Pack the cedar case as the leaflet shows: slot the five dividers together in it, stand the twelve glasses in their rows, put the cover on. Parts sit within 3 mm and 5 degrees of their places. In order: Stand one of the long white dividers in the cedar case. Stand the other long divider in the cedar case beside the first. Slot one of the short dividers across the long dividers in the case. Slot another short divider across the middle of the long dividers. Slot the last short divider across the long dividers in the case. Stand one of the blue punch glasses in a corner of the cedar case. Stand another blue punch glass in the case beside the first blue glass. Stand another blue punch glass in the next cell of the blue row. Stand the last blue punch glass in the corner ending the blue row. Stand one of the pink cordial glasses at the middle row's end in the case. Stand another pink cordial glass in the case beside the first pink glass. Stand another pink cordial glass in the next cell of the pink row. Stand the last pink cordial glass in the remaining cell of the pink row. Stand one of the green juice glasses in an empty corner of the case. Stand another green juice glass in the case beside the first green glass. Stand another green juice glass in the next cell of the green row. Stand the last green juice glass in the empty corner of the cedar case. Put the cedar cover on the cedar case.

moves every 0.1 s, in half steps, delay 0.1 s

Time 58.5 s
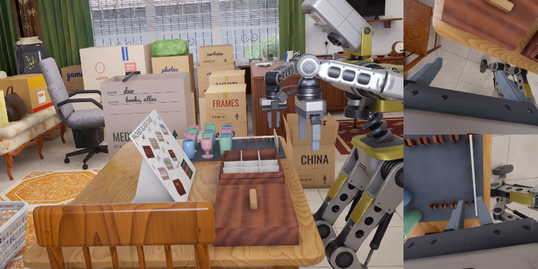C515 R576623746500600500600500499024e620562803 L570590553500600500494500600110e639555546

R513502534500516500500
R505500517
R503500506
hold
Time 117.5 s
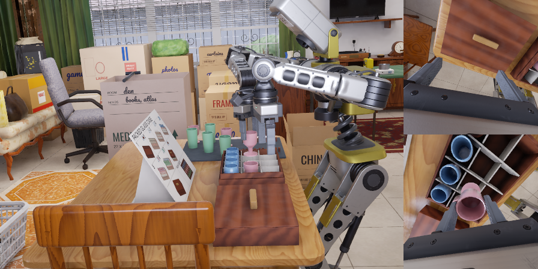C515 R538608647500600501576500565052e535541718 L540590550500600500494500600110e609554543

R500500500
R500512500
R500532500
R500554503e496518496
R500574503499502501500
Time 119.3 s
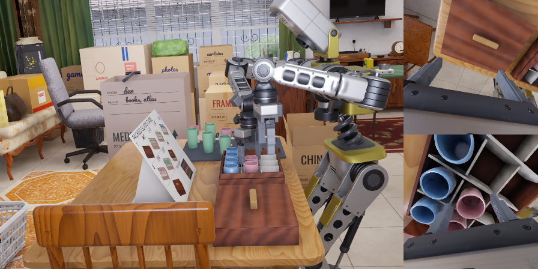C515 R538628648499600500576500565076e533550717 L540590550500600500494500600110e609555543

R495432544
R490456573
R486486599
R486502610
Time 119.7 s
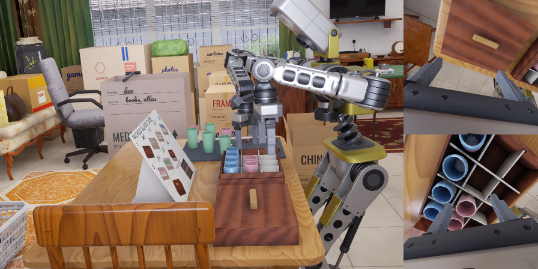C515 R535619663499600500576501565076e534544733 L540590550500600500494500600110e609555543

R486504610e520494605
R486504610e529496603
R485502609e537500603
R486504610e546506603
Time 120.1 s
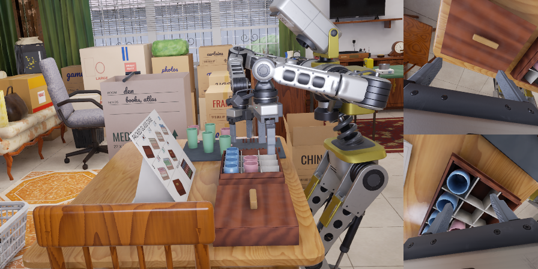C515 R532619688499600500576501565076e540544757 L540590550500600500494500600110e609555543

R487504609e551512595
R486502607501500499500e559512591
R485502609e564514582
R486504610e570518577
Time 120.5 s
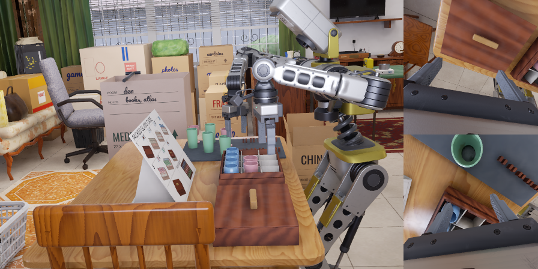C515 R529620712500600500576500565076e553547778 L540590550500600500494500600110e609554543

R486504610e573518568
R485502609
R485502609
R486504610
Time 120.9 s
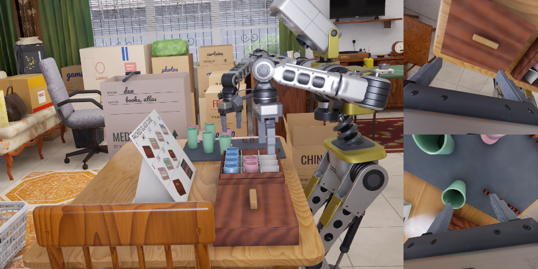C515 R525621736500600500576500565076e570552792 L540590550500600500494500600110e609555543

R485504609
R485502603
R486502596
R491502575
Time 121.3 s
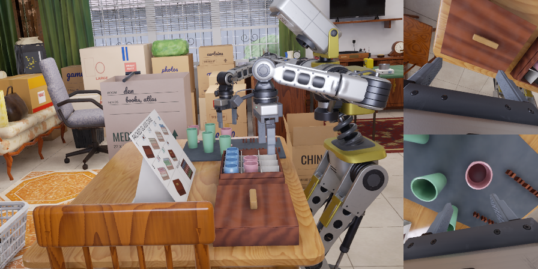C515 R522621759500600500576500565076e582557798 L540590550500600500494500600110e609555543

R493500551
R495500524
hold
hold
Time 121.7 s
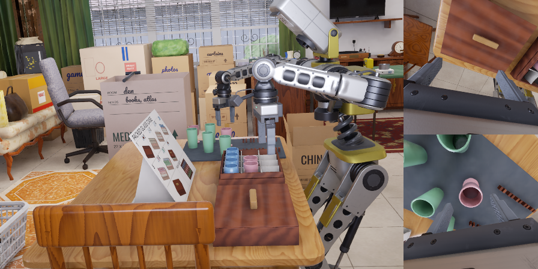C515 R521621766500600500576500565076e585558799 L540590550500600500494500600110e609555543

R500512500
R500526500
R500538503500502500500
R500542503
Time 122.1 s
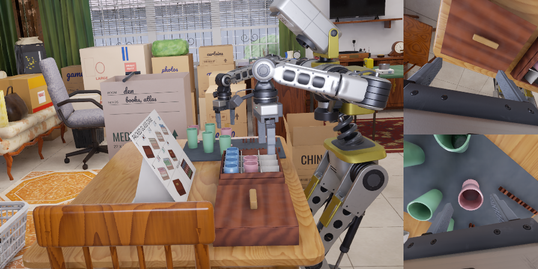C515 R521626766500600500577500564076e584559799 L540590550500600500494500600110e609555543

R500538500
R500528500
hold
R500504500
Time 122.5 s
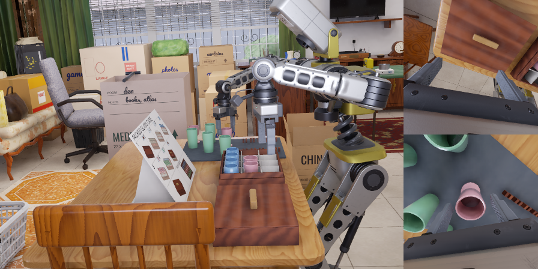C515 R521633766500600500577500564076e583560798 L540590550500600500494500600110e609555543

R500500500
R500500500500500500468
hold
hold
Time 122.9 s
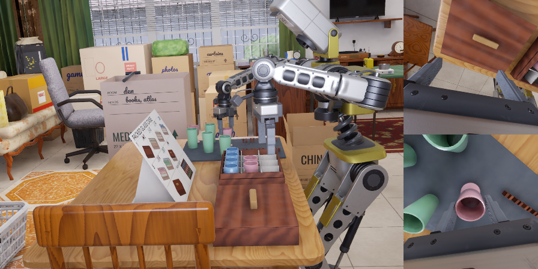C515 R521633766500600500577500564052e583560798 L540590550500600500494500600110e609555543

hold
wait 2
R500478500500500500490
R500454500
R500428500
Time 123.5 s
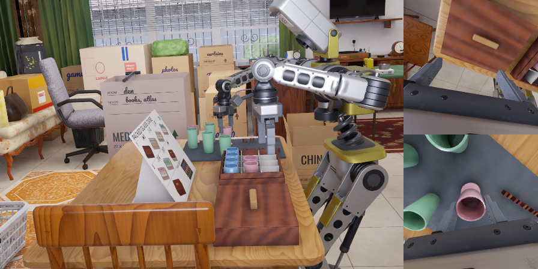C515 R521628766500600500577500564052e584559799 L540590550500600500494500600110e609555543

R500410497
R503406477e496478496
R507416455
R513448427
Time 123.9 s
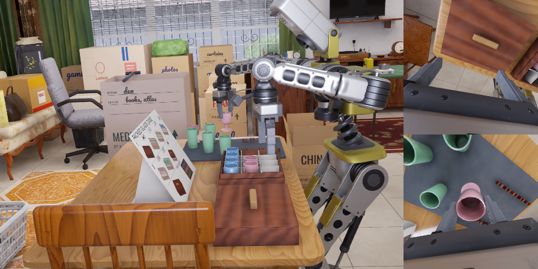C515 R522608761500600500577500564052e584555798 L540590550500600500494500600110e609554543

R516482404
R517496396
R518500394e444468470
R520500393e440462463
